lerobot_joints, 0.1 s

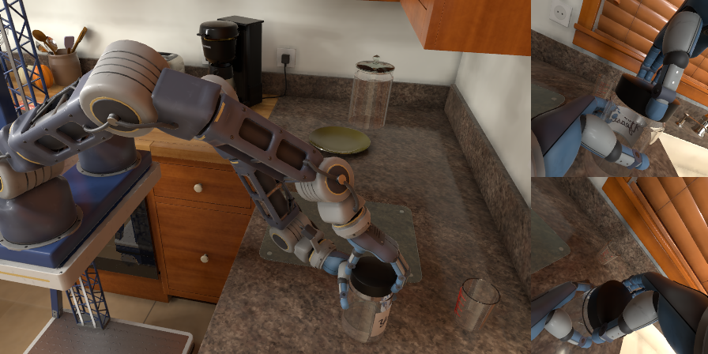R joints 19 53 32 80 -68 26 54, 877 -130 144, 0 -1 -100, 100 -8 0, 71, tips 12 -3 105, 17 82 105, 3 81 105, -11 76 102. L joints -23 71 -12 84 -14 -56 98, 878 -131 76, 38 -89 -26, -92 -39 -1, 78, tips 13 6 104, 17 -86 105, 3 -82 105, -11 -82 102. Torso joints 672. Camera 785 -691 674, -16 84 -52, 98 20 2
{"right_j1.pos": 18.6, "right_j2.pos": 53.3, "right_j3.pos": 32.0, "right_j4.pos": 80.0, "right_j5.pos": -67.7, "right_j6.pos": 25.9, "right_j7.pos": 54.4, "right_grip.pos": 89, "right_thumb_x.pos": 11.7, "right_thumb_y.pos": -2.6, "right_thumb_z.pos": 105.1, "right_index_x.pos": 17.3, "right_index_y.pos": 81.8, "right_index_z.pos": 104.9, "right_middle_x.pos": 3.2, "right_middle_y.pos": 80.9, "right_middle_z.pos": 104.9, "right_ring_x.pos": -11.2, "right_ring_y.pos": 76.4, "right_ring_z.pos": 102.1, "left_j1.pos": -23.5, "left_j2.pos": 71.0, "left_j3.pos": -12.5, "left_j4.pos": 83.9, "left_j5.pos": -14.2, "left_j6.pos": -55.8, "left_j7.pos": 98.3, "left_grip.pos": 96, "left_thumb_x.pos": 12.5, "left_thumb_y.pos": 6.4, "left_thumb_z.pos": 103.7, "left_index_x.pos": 17.2, "left_index_y.pos": -86.1, "left_index_z.pos": 105.0, "left_middle_x.pos": 3.3, "left_middle_y.pos": -81.6, "left_middle_z.pos": 105.3, "left_ring_x.pos": -10.8, "left_ring_y.pos": -82.1, "left_ring_z.pos": 102.4, "t1.pos": 672.3}

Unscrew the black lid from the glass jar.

{"right_j1.pos": 30.2, "right_j2.pos": 60.7, "right_j3.pos": 49.5, "right_j4.pos": 77.3, "right_j5.pos": -61.3, "right_j6.pos": 28.2, "right_j7.pos": 20.9, "right_grip.pos": 70, "right_thumb_x.pos": 5.7, "right_thumb_y.pos": 35.4, "right_thumb_z.pos": 103.1, "right_index_x.pos": 17.1, "right_index_y.pos": 53.8, "right_index_z.pos": 104.7, "right_middle_x.pos": 4.2, "right_middle_y.pos": 60.9, "right_middle_z.pos": 102.9, "right_ring_x.pos": -9.2, "right_ring_y.pos": 69.4, "right_ring_z.pos": 102.1, "left_j1.pos": -23.1, "left_j2.pos": 71.1, "left_j3.pos": -12.4, "left_j4.pos": 83.5, "left_j5.pos": -15.7, "left_j6.pos": -55.5, "left_j7.pos": 99.2, "left_grip.pos": 77, "left_thumb_x.pos": 12.1, "left_thumb_y.pos": -29.6, "left_thumb_z.pos": 103.7, "left_index_x.pos": 17.1, "left_index_y.pos": -65.9, "left_index_z.pos": 108.2, "left_middle_x.pos": 3.4, "left_middle_y.pos": -66.4, "left_middle_z.pos": 104.3, "left_ring_x.pos": -10.5, "left_ring_y.pos": -74.8, "left_ring_z.pos": 103.0, "t1.pos": 672.3}
